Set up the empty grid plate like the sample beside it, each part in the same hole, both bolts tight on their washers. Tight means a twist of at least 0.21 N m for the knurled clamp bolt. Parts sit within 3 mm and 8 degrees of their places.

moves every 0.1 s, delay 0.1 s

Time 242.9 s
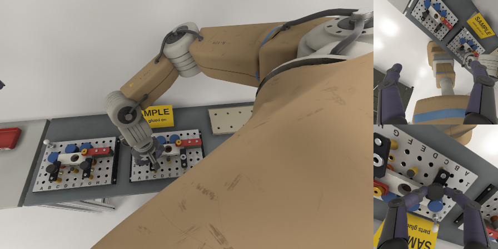C560 R464656302501600501410501456026t500479646i500521646e497563334 L411546280500600499565500576126t500575646i500426647e428475220 E451560

R499497500501556501500e498496501
R499498500501553501500
R500497500501535501500
R500497500500515501500
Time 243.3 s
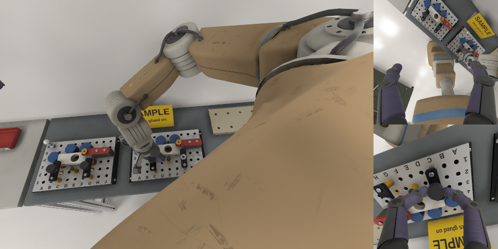C560 R464656302501600501405500531026t500479646i500521646e497563334 L411546280500600499565500576126t500575646i500426647e429475220 E451560

hold
hold
R500497500500496500500t500508498i500490497e496495500
R500497500500488500500t500501500i500499500
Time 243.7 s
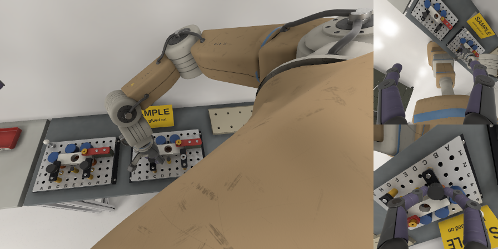C560 R463656302500600501410500543026t500479646i500521646e498564334 L411546280500600500565500576126t500575646i500426647e429475220 E451560

R500498500500470500500t500498500i500502500
R500498500500452500500t500496500i500504500
R500498499500441499500t500494499i500507500e491486499
R500498499500440499500t500494499i500506500
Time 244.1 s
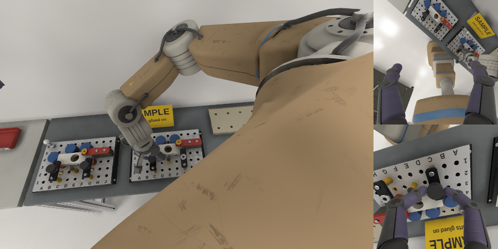C560 R463655302500600501400500507031t500476647i500523646e496561335 L411546280500600500565500576126t500575646i500426647e429475220 E451560

R500498498500439499500t500497499i500503500
R501499498500441499500e491485499
R501499499500440499500t500501500
R501499499500440499500
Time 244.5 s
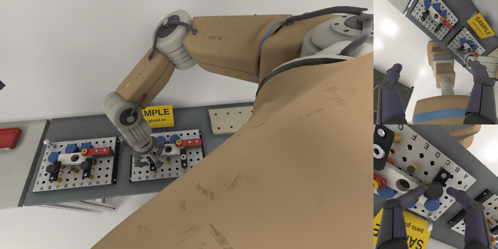C560 R463656302500600501429501430041t500471646i500528647e492556334 L411546280500600499565500576126t500575646i500426647e429475220 E451560

R501498499500441499500
R501498499499440499500e491485496
R500498500499439499500
R501499499500440499500e496493498
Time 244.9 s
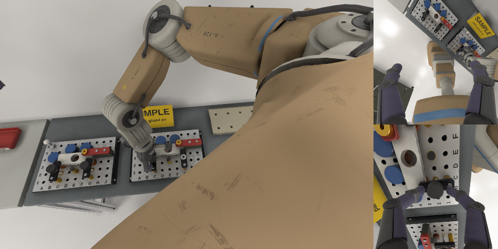C560 R463656302500600501505501400040t500472646i500528647e489551332 L411546280500600499565500576126t500575646i500426647e429475220 E451560

R501499499500441500500e500501500
R501498499500440500500e502502502
R501498499500440499500e500500500
R501499499500441499500e500500500
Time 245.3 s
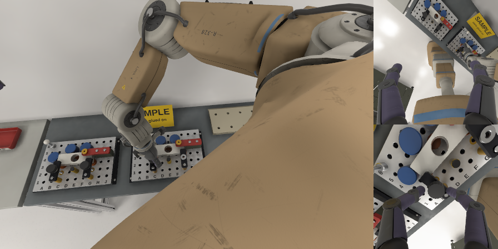C560 R463656302500600501579501438040t500472646i500528647e488549332 L411546280500600500565500576126t500575646i500426647e429475220 E451560

R500499499500440499500e500500500
R501499499500440499500e500500500
R501498499500439499500e501500501
R501499499499440499500
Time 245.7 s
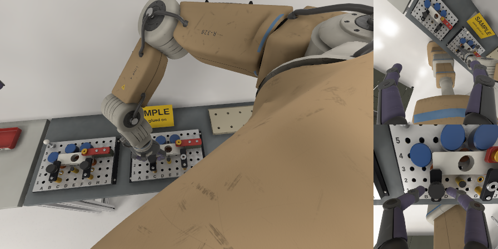C560 R463655302500600501599499517040t500472646i500528647e488549332 L411546280500600499565500576126t500575646i500426647e429475220 E451560

R500499499499441499500e499499499
R500498499500440500500e501500501
R501498499500441500500e503504502
R501499499500440500500
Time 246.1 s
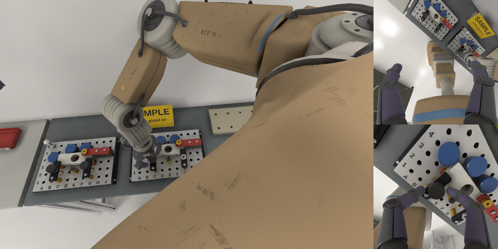C560 R463656302501600501553499585040t500472646i500528647e488549332 L411546280500600500565500576126t500575646i500426647e429475220 E451560

R500499500500439499500e496495497
R500499499500444499500
R501499499500464499500
R501498499500485500500
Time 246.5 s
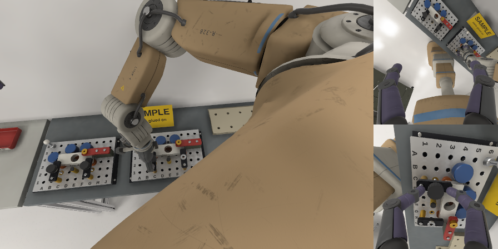C560 R463656302500600501474499596040t500472646i500528647e486547331 L411546280500600500565500576126t500575646i500426647e429475220 E451560

hold
hold
Rt500504500i500495500
hold
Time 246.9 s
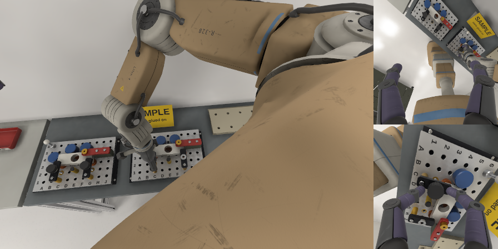C560 R463655302500600501461499592040t500472646i500528647e486546331 L411546280500600499565500576126t500575646i500426647e429475220 E451560

Rt500504500i500495500
Rt500504500i500495500
Rt500504500i500495500
Rt500502500i500495500
Rt500504499i500493498
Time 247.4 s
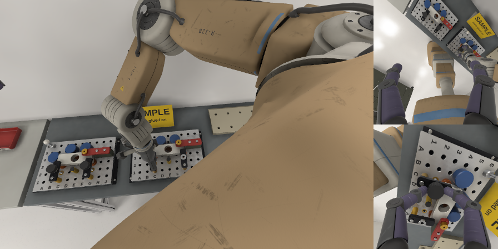C560 R463655302500600501461499592028t500477646i500522647e486546331 L411546280500600500565500576126t500575646i500426647e429475220 E451560

Rt500509497i500485495
R500499499500503500500t500514494i500479491
R501499499500522500500t500514495i500480492
R501499499500542501500t500515495i500479492
R501499499500554501500
R501498498500556501500
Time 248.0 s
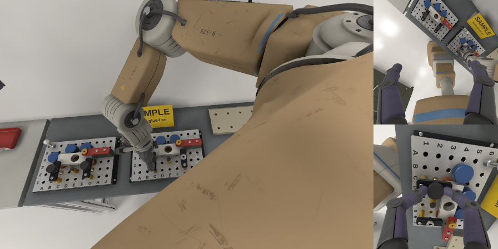C560 R463656302500600501489499599026t500478645i500520646e487548332 L411546280500600500565500576126t500575646i500426647e429475220 E451560

R501498498500557501500
R501499498500557500500
R501499498500556500500
R501499498501556501500
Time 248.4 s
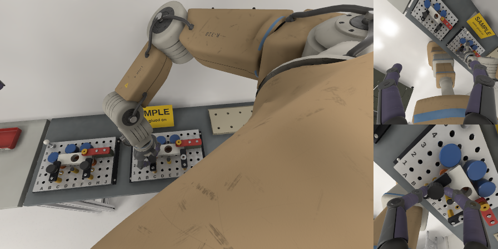C560 R463656302500600501563499578026t500479646i500521647e491554334 L411546280500600499565500576126t500575646i500426647e429475220 E451560

R500498497501556501500
R500498497500556501500
R500498497500556501500e505509500
R500499497500556501500
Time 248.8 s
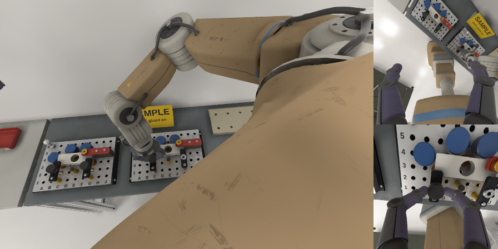C560 R463656302500600501600500510026t500479646i500521647e495559334 L411546280500600500565500576126t500575646i500426647e429475220 E451560

R499499497500556501500
R499498497500557501500e502506498
R499498497500556501500
R499498497500556501500e497498499
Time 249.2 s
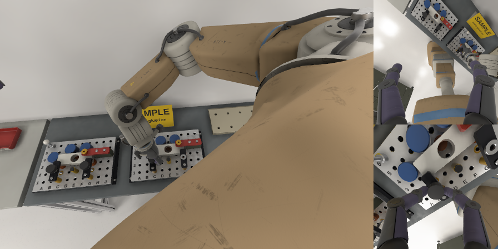C560 R464656302500600501576500435026t500479646i500521646e497563334 L411546280500600499565500576126t500575646i500426647e428475220 E451560

R499498498500556501500
R498498498501556501500e497498498
R498498498501557500500e498499498
R498498498501557501500e496497498
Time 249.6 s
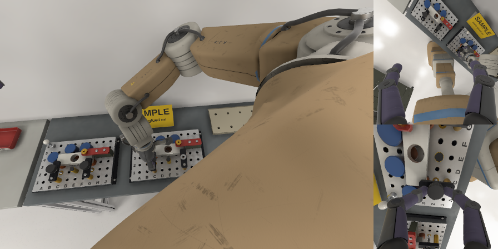C560 R464656302500600501508501400026t500479646i500521646e497563334 L411546280500600499565500576126t500575646i500426647e428475220 E451560

R499498498500557501500e499500500
R499498499500556501500e499499500
R499498499500556501500e499500499
R499498499501557501500e499499499
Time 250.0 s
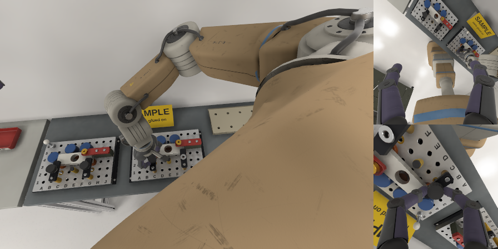C560 R464656302501600501435501424026t500478646i500520646e497563334 L411546280500600499565500576126t500575646i500426647e428475220 E451560

R499498499501556501500e498498499
R499498500501557501500e499499500
R500498500500557501500
R500498500500554501500
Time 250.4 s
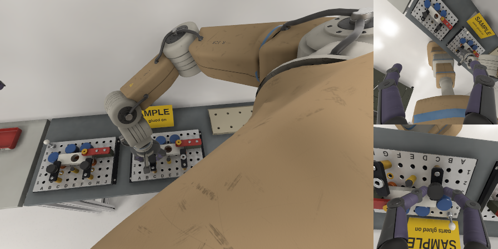C560 R463656302500600501400500493026t500478646i500520646e497563334 L411546280500600500565500576126t500575646i500426647e428475220 E451560

R500498499500535500500
R500498499501514500500
R500498499500500500500
hold
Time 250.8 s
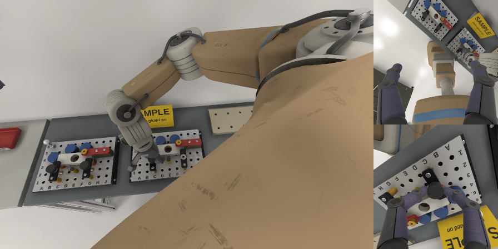C560 R463656302500600501409500542025t500478646i500520646e498565334 L411546280500600499565500576126t500575646i500426647e428475220 E451560

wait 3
Rt500514495i500481492
Rt500507498i500490497
Rt500499500i500501500e497496500
R501498499t500498500i500502500
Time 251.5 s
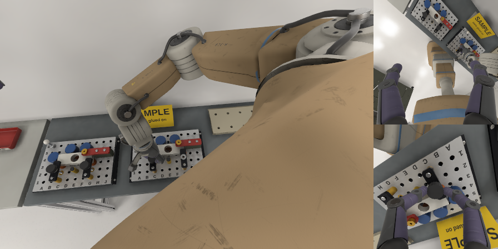C560 R463656302500600501408500540026t500478646i500520646e498565334 L411546280500600499565500576126t500575646i500426647e429475220 E451560

Rt500496500i500504500
Rt500495500i500507500
Rt500495500
Rt500498500i500504500
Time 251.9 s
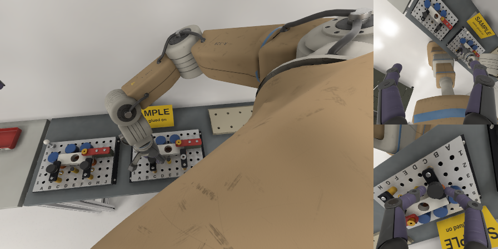C560 R463655302500600501409500540036t500472646i500525647e498564334 L411546280500600499565500576126t500575646i500426647e429475220 E451560

hold
hold
R500499498501500500500e495495499
R500499498501486500500e493492499
R500498498500465500500
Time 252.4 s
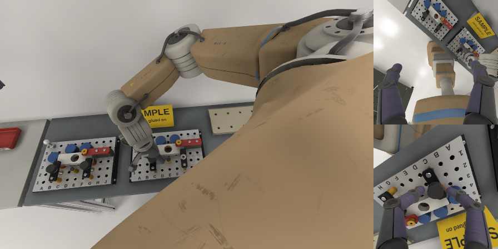C560 R463656302500600501408500539040t500471646i500528647e497564334 L411546280500600499565500576126t500575646i500426647e429475220 E451560

R500498499500450499500
R501499499500445499500
R500499499500446499500e491487499
R501499499500445499500
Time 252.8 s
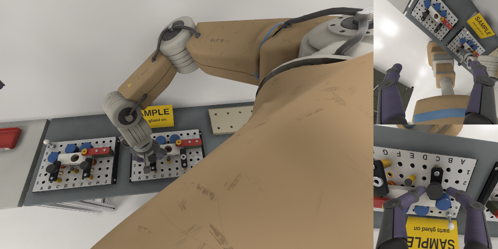C560 R463656302500600501404501472040t500471646i500528647e495560334 L411546280500600499565500576126t500575646i500426647e429475220 E451560

R501498500500444499500
R501498499500444499500
R500498499500458499500
R500498499500479500500
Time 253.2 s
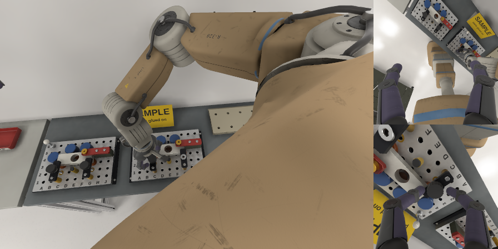C560 R463655302500600502451502413040t500471646i500528647e492555334 L411546280500600499565500576126t500575646i500426647e429475220 E451560

R501499500500495500500
R501499499
Rt500502500i500499500
Rt500505500i500495500
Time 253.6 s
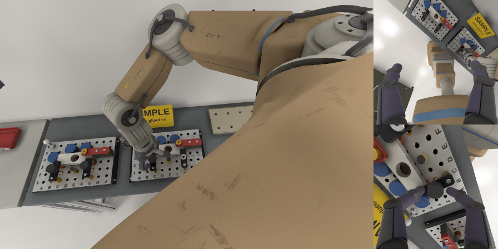C560 R463655302500600502460502408040t500471646i500528647e491554334 L411546280500600499565500576126t500575646i500426647e429475220 E451560

Rt500505500
Rt500505500i500495500
Rt500505500i500495500
Rt500500499i500495500
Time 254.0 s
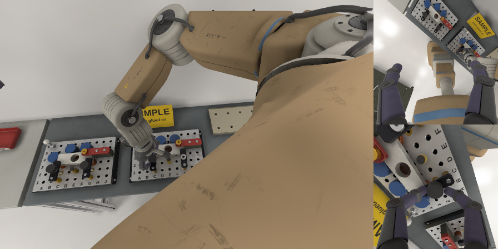C560 R463655302500600502459502409030t500476646i500523647e491554333 L411546280500600500565500576126t500575646i500426647e429475220 E451560

Ri500495500
Rt500508497i500491497
Rt500519494i500478491
Rt500528489i500467483
Rt500527488i500465481
Rt500527488
hold
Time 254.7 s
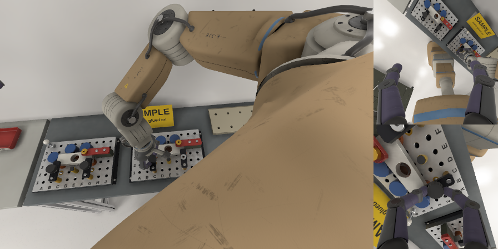C560 R463656302500600502459502409024t500479645i500520646e491554333 L411546280500600499565500576126t500575646i500426647e429475220 E451560

R500498499500504500500
R500498499500511500500
R500498498500516500500
R500498498500517500500
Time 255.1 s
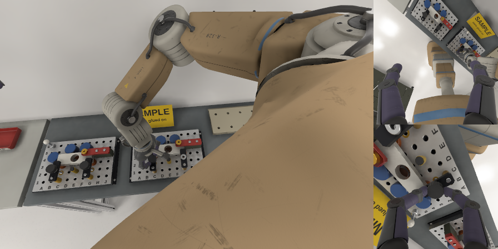C560 R463656302500600501451501413024t500479646i500520646e492555334 L411546280500600499565500576126t500575646i500426647e429475220 E451560

R500498498500517501500
R500498498500518501500
R500498498500515500500
R500498498500511500500
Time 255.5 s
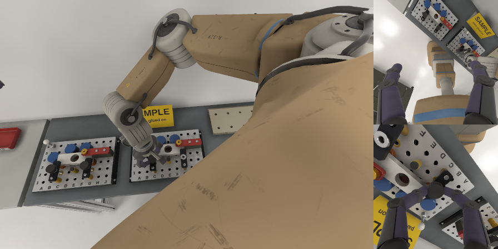C560 R463656302500600501432501427024t500479646i500520646e493556334 L411546280500600499565500576126t500575646i500426647e429475220 E451560

R500498498500508500500
R500498498500507500500
R500498499500498500500
hold
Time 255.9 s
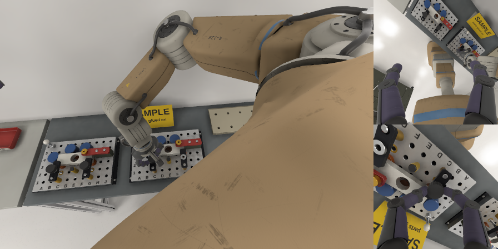C560 R463656302501600501425501433024t500479646i500520646e493557334 L411546280500600499565500576126t500575646i500426647e429475220 E451560

hold
hold
hold
R500498499500503500500
R500498499500504500500
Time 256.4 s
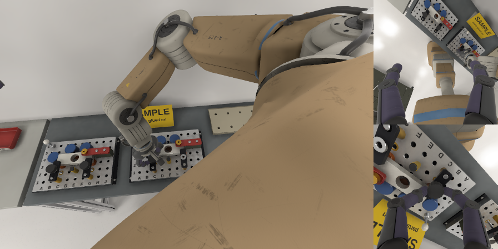C560 R463656302501600501428501430024t500479646i500520646e493557334 L411546280500600499565500576126t500575646i500426647e429475220 E451560

R500498499500505500500
R500498499501505500500
hold
hold
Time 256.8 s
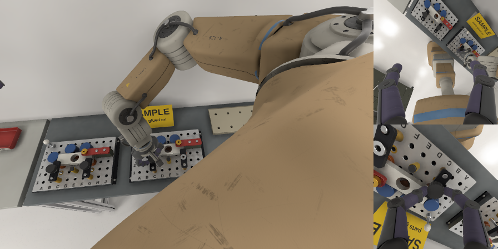C560 R463656302501600501424502435024t500479646i500520646e493557334 L411546280500600499565500576126t500575646i500426647e429475220 E451560

hold
Rt500513495i500480492
R500498499500502500500t500501500i500499500
Rt500498500i500502500
Rt500496500i500504500
Rt500491500i500510500
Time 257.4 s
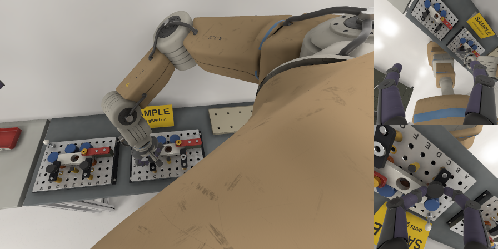C560 R463655302501600501424502436029t500476646i500522647e493557334 L411546280500600499565500576126t500575646i500426647e429475220 E451560

Rt500490500i500510500
Rt500494500i500507500
Rt500499500
R501497499
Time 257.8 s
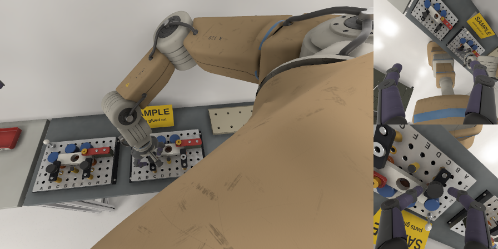C560 R463655302501600501423502436047t500467646i500531647e493558334 L411546280500600500565500576126t500575646i500426647e429475220 E451560

R501494499
R501489499
R501485499
R509481503500498500500
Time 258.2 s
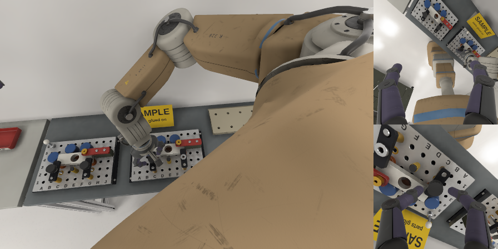C560 R463653302501600501423501436046t500468646i500531647e493556335 L411546280500600500565500576126t500575646i500426647e429475220 E451560

R522478509500495500500
R538481517500492500500
R550489523500490500500
R558496527500489500500e549490532
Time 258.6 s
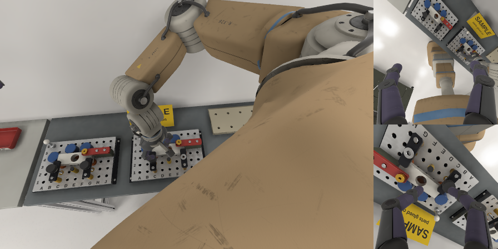C560 R474645307500600502429501430046t500468646i500531647e500552342 L411546280500600500565500576126t500575646i500426647e429475220 E451560

R561499528499488499500
R560499527499487499500
R561499527500486499500
R559499526500485499500
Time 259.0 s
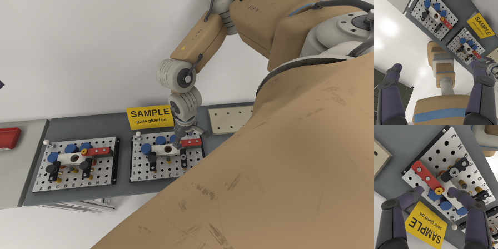C560 R498645319500600501442500419046t500468646i500531647e522548354 L411546280500600499565500576126t500575646i500426647e428475220 E451560

R560500527500484499500
R559500527500484500500
R559499526500484500500
R560499527500483500500
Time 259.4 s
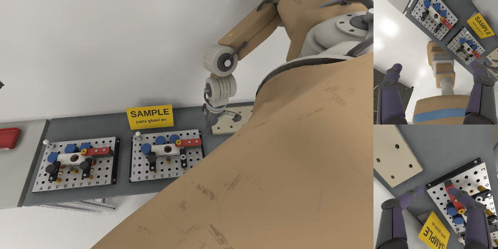C560 R521646330500600501461500408046t500468646i500531647e554545356 L411546280500600499565500576126t500575646i500426647e428475220 E451560

R560499527500483500500
R560499527501483500500
R559498527501483500500
R558498527500483500500
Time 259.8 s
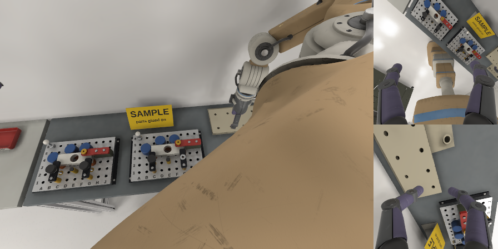C560 R545646342499600500483500401046t500468646i500531647e583538345 L410546280500600499565500576126t500575646i500426647e427475220 E451560

R559499527500483499500
R559499527501484499500
R560499527501484500500
R560498528500485500500
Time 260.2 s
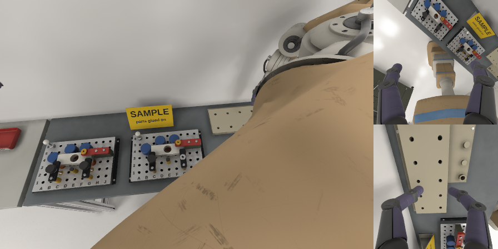C560 R569646354500600500506500400046t500468646i500531647e595532334 L410546280500600499565500576126t500575646i500426647e427475220 E451560

R559498527500486500500e504500496
R558500527501487500500
R554504525501488500500
R544507520501490499500
